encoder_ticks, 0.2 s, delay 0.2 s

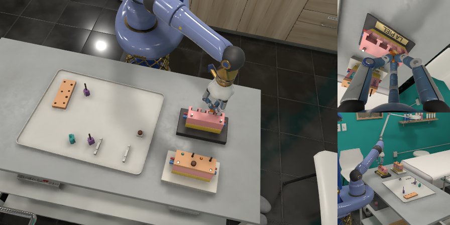R joints -18 58 54 57 -43 82 -31, 511 397 939, 0 1 -100, -4 100 1, 3, tips 0 -11 147, 8 5 147, -7 4 146. Torso joints 484. Base. Camera 1162 271 1805, -56 -3 -83, -20 98 9
1840,2704,2658,2695,1561,2980,1695,3,0,-11,147,8,5,147,-7,4,146,484,0,0,2048

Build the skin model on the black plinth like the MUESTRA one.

1843,2707,2656,2700,1561,2972,1698,0,0,-4,143,1,-2,142,0,-1,142,484,0,0,2048
